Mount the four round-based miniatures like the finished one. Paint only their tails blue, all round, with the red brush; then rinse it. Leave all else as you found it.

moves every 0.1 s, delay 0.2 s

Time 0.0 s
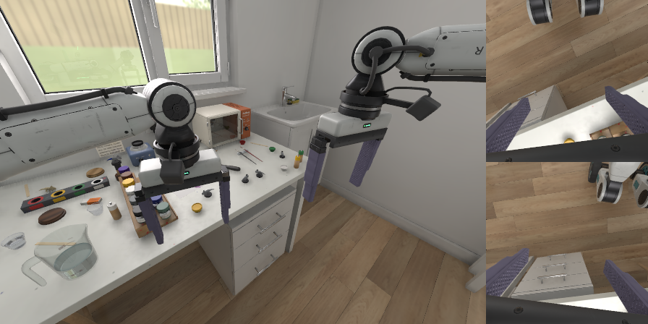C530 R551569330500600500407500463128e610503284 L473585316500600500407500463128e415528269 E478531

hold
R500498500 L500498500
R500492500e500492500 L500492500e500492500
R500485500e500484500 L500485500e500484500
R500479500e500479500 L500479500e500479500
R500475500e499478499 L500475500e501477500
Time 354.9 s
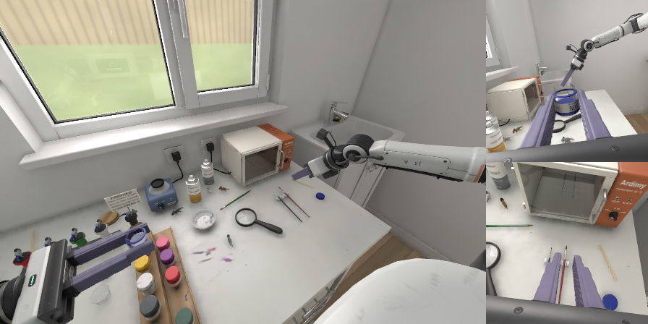C534 R552612389467577555586501551020e620543295 L453584305582500557557500418036e392592191 E465534

hold
hold
hold
hold
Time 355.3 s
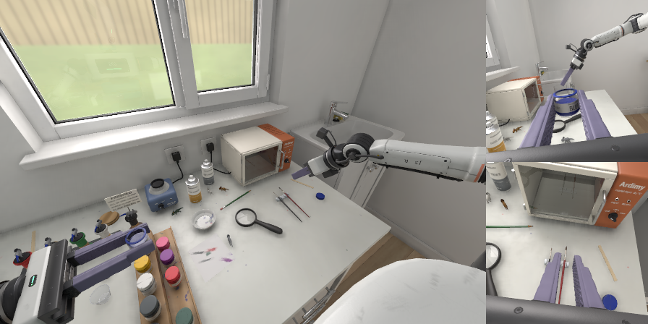C534 R552612389467577555586501551020e620544295 L453585305582500557557500418036e392592191 E465534

hold
hold
B500500496
B501500484
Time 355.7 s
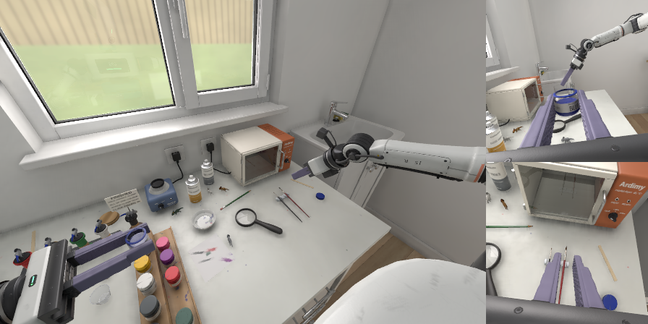C534 R552612389467577555586501551020e620544295 L453585305582500557557500418036e392592191 E465534

B501500473
B501500474
B501500487
hold
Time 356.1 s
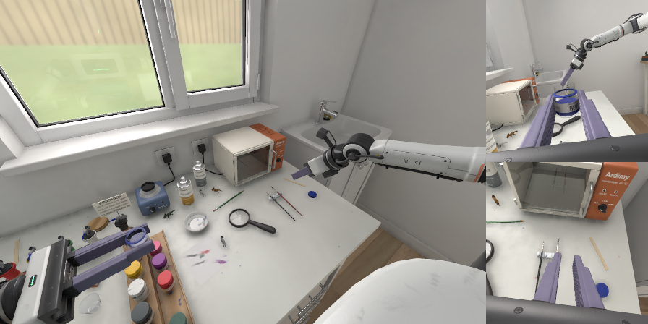C534 R552612389467577555586501551020e619544296 L453585305582500557557500418036e393592190 E465534

hold
hold
hold
hold
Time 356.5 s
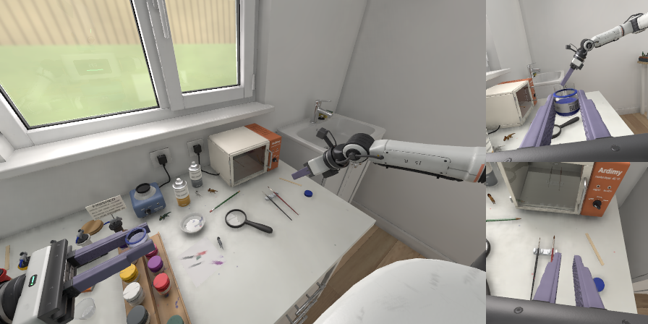C534 R552612389467577555586501551020e620544295 L453585305582500557557500418036e393592191 E465534

R511506506492499494530
R523512512483498488500
R528515514478498485500
R530515514476498484500
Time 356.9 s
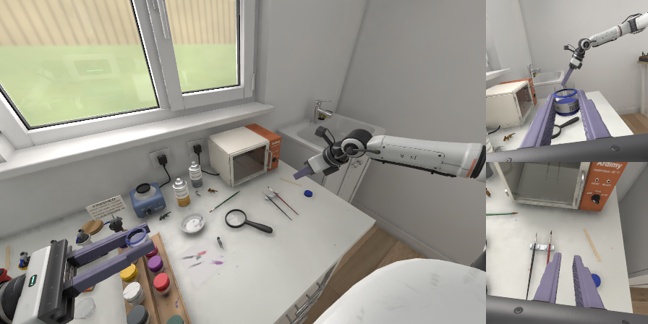C534 R555614391471583548585500552020e619544297 L453584305582500558558500418036e392592192 E465534

R529516513477497485500
R525521511480498486500
R522526509483498488500
R515528506489499492500
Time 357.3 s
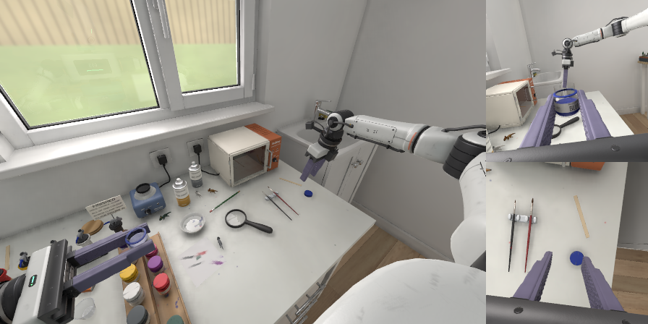C534 R568621396490598515583500556050e605545315 L453585305582500558558500418036e392592191 E465534

R509527504495500495500
R505517502
hold
hold
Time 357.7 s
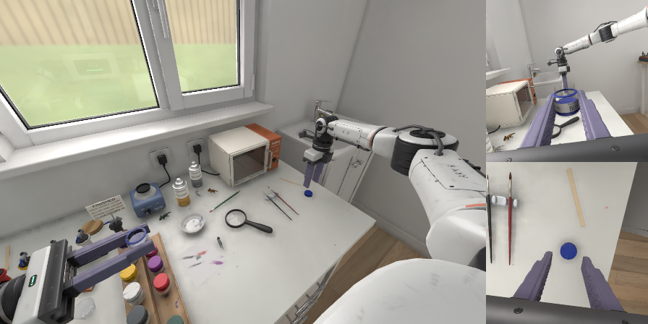C534 R573633398500600499582501557050e588550326 L453585305582500557557500418036e392592191 E465534

hold
hold
hold
R500516500
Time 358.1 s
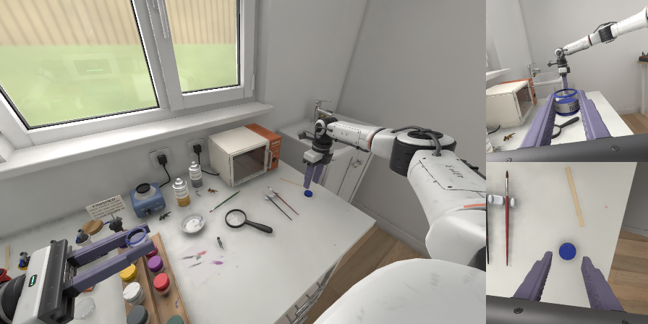C534 R573633399500600500582500557050e588550327 L453585305582500557557500418036e392592191 E465534

R501532500
R501535500
R500527501
R500515501
